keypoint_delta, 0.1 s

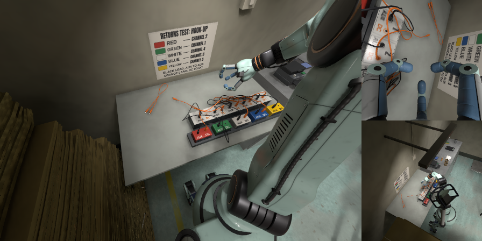R 219 418 504, -62 75 25, -12 -40 91, 41, tips 0 -28 133, 24 14 133, -25 14 132. Base. Camera 1503, 0 85 53, 100 0 0

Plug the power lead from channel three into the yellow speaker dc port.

R467493518513509490497511477t500500500i500500500m500500500 B500500500
